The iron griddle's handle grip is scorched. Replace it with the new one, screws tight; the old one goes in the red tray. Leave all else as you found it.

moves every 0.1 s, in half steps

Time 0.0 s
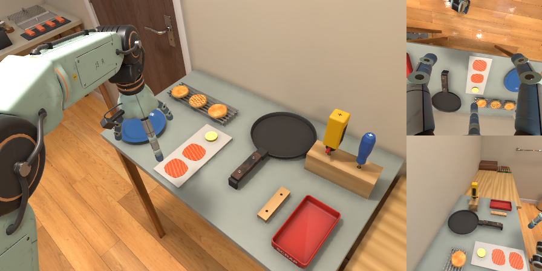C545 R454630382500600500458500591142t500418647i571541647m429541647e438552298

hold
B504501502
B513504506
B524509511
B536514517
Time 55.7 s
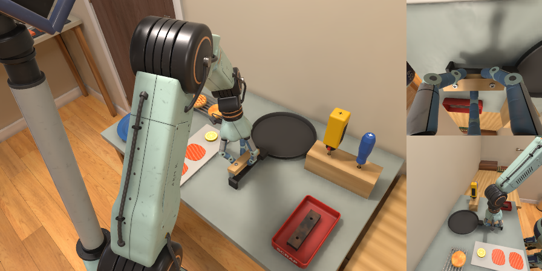C545 R513676397512597479596494529036t500475645i522510645m475514646e485557349

R500510500497500494500
R500518502494500491500
R500518502
R502512502i495501499m508494497
R502508502
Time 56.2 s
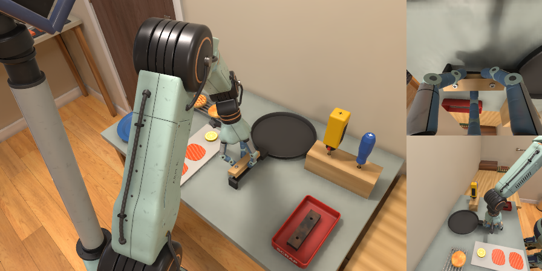C545 R513680397516596476595491529036t500475645i522511645m475514646e485559352

R503506504502500498500
R502508502505500495500
R502508498509498492500
R503504493507498495500
R505502491506500501500
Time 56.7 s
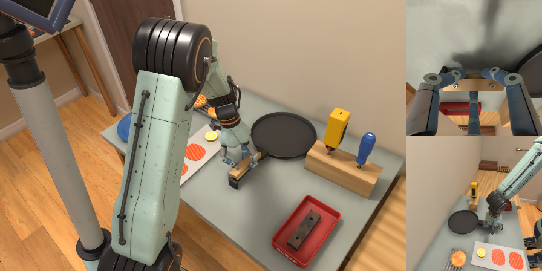C545 R514682397520596481595486529036t500475645i521511645m474514646e485559352

R505502493512500510500
R505500493517500518500
R505498495519500519500
R503502495517500519500
R502504498512500514500
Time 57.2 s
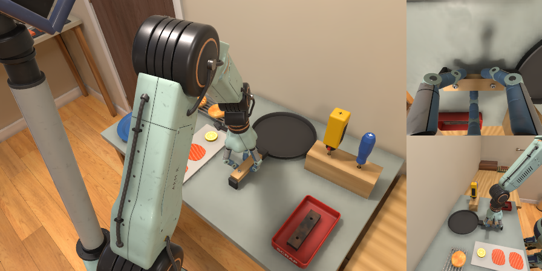C545 R515682396508599494596494528036t500475645i521511645m474514646e488556345

R502506500
hold
Ri495502499
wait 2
Rt500502499i497501499m505497498
Rt500499500i500499500m501500500
Rt500498500i502501500m498501500
Rt500496500i504502500m497502500
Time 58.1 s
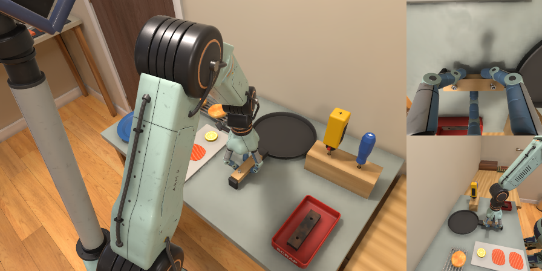C545 R515683396504600498596497528038t500474645i522510645m473515647e488556345

Rt500491501i509506501m494504500
Rt500491501i508506501
Ri506505501m498502500
hold
R500498500
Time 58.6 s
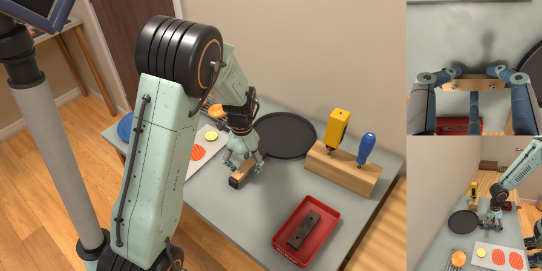C545 R515683396504600498596497528055t500464646i530517646m468518647e488556345

R500494500
R500484500
R500468500
R507448505
R522432513498500502500
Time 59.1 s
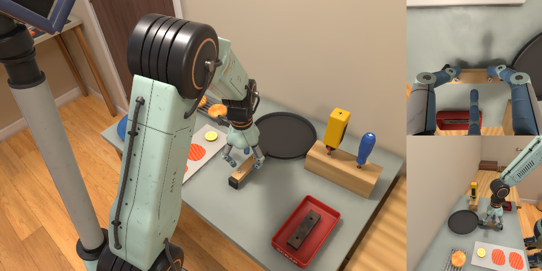C545 R515676397504600498596497528056t500464646i531517646m468518647e487553341

R547436525496498503500t500488500i511507500m490506500
R573458539492498501500t500476500i521513500m479512500
R589474550490498502500t500471500i526515500m475514500
R596478553492496503500
R595478551492496503500
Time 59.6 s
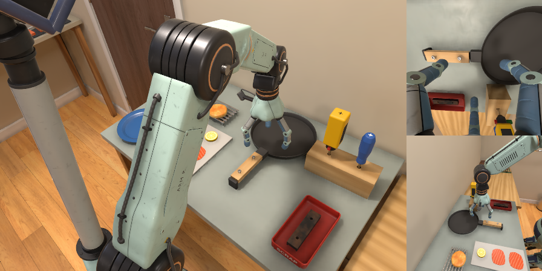C545 R535663407501600492595502530111t500435647i555532647m445532647e494560347

R593478550492496501500
R594480545492496501500
R594480540492496501500
R579482528492498501500
R559488513
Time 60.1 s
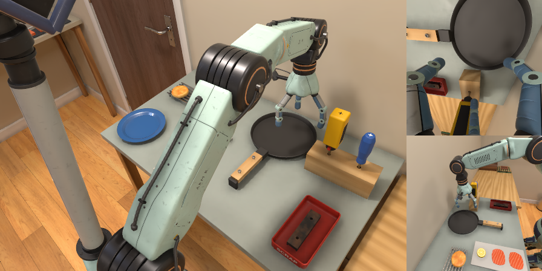C545 R560657418498599484594507533118t500433646i558533646m442533647e508579361

R533494503498498498500
hold
hold
R500500500
hold
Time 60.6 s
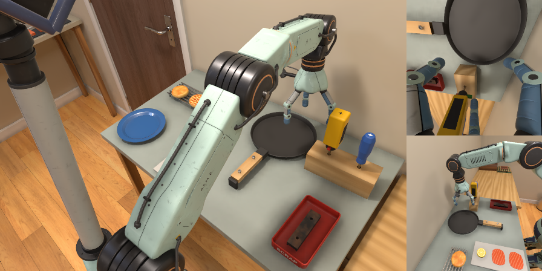C545 R564656418499599483594507533118t500433646i558534646m442533647e510583362

R506506497
R513516492
R522530484
R529538479
R525536478
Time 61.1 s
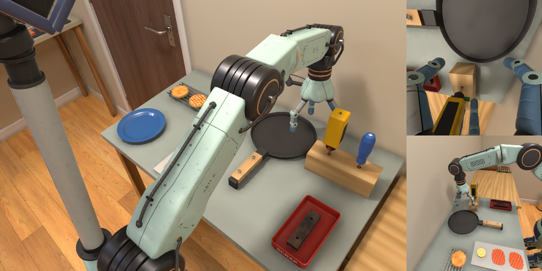C545 R569663414499598483594507533118t500433646i558533646m442533647e513585361

R513522482
R499510484500500498500
R491502483
R487500484
R488500486
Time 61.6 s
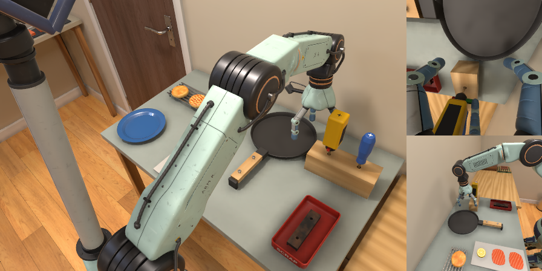C545 R568665410500598483594506534118t500433646i558533646m444536647e513581359

R490500489m498498500
R493500495m498497500
R498500498m499499500
hold
hold
R506492513m499498500
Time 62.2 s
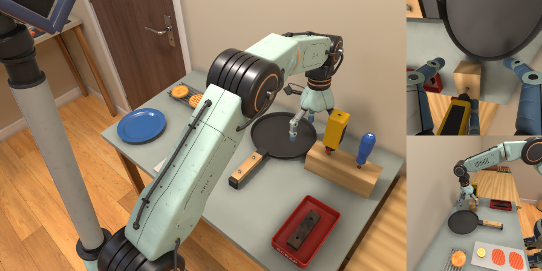C545 R567665409500598483594506534119t500433646i558533646m442535647e512579358

R514480526500500502500
R517454519505490503500
R516430501507480503500t500506500i494497500m505498500
R510412486509474503500t500512500i489494500m510495500
R506406475511470504500t500511500i489494500m511495500
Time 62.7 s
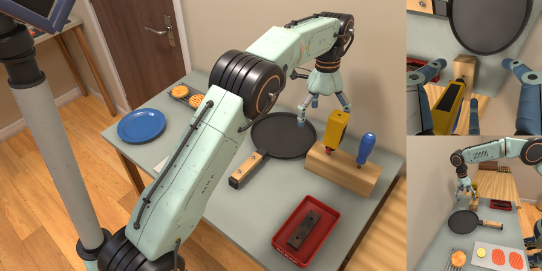C545 R571650411499599487588507546108t500438647i553531646m446531647e512579357

R510406464511468502500t500508500i489494500m510495500
R513418455511466502500t500504500i489494500m510494500
R515438445511466502500t500504500i490494500m510494500
R519458440511470502500t500505500i496497500m509495500
R516480449508478501500t500508500i496497500m504498500
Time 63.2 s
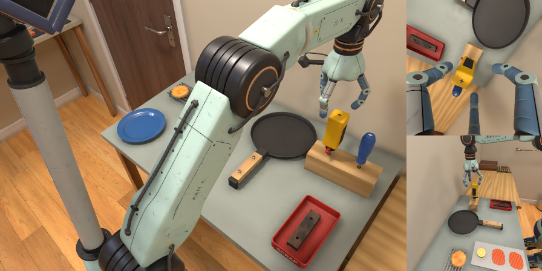C545 R575631398500600498570502572079t500448646i539522646m461523647e509566344

R512494462506484499500t500506500i499500500m501500500
R507502481t500503500i493496499m505497499
R503502493t500504500i499499500m501499500
Rt500503500i497498500m504498500
Rt500507499i494496499m507496499
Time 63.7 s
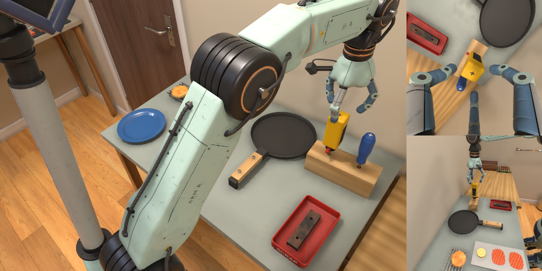C545 R576630393500600500564500576068t500456647i535520646m464521646e508563340

R498502500t500502500i501501500m499500500
R496518499498502502500
R496538499t500504501i497498501m503498501
R498562498500502500500i496498500m504498500
R498582498t500505500i496498500
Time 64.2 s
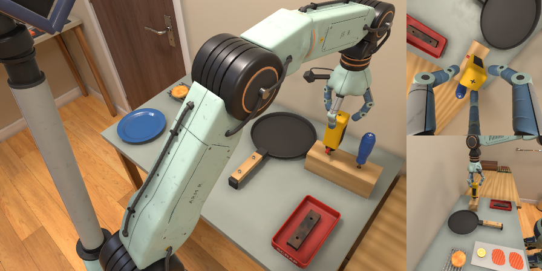C545 R576638393499600500566501576058t500462647i532518647m468518647e508564340

R498586500t500506500i496498500m505498500
R498580500t500506500i496498500m504498500
R500560500t500505500i496498500m504498500
R500540500t500506500i496498500m504497500
R500520500t500506500i496498500m501499500
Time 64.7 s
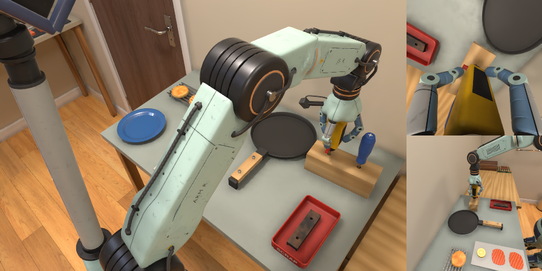C545 R575656393499600500566501575047t500469647i527516646m472516647e511567342

Rt500506500i501500500m501500500
Rt500506500i501501500
Rt500506497i491496497m510495497
Rt500517492i474486488m525485488
Rt500526485i461478475m537479476
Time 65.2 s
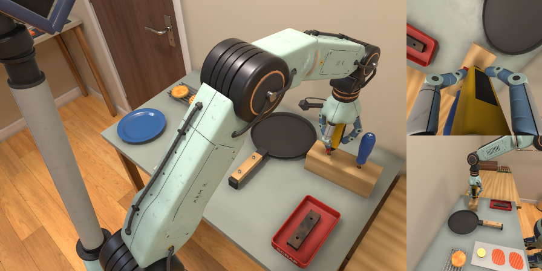C545 R575658393499600500566501575040t500477646i527515646m474514646e511567343

Rt500528483i459478472m539479473
Rt500526486i462480476m537482477
R500496500t500519491i469485483m530486484
R500482500i470485484m529487485
R500462498
